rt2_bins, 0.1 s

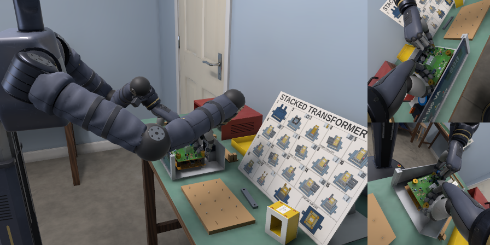R 544 -107 893, 0 0 -100, -56 83 0, 13, tips 14 31 124, 23 60 125, 6 59 125, -10 40 66, -21 39 59. L 449 8 892, 0 0 -100, -90 44 0, 13, tips 15 -33 125, 23 -63 125, 6 -60 124, -10 -40 66, -22 -39 60. Base. Camera 244 -1077 1397, 22 90 -37, 97 -24 -2

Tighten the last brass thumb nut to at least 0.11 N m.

0 128 128 128 128 128 87 255 128 131 127 128 126 127 128 126 127 128 128 128 128 128 128 128 128 128 128 128 87 255 129 124 126 128 130 127 128 130 127 128 128 128 128 128 128 128 128 128
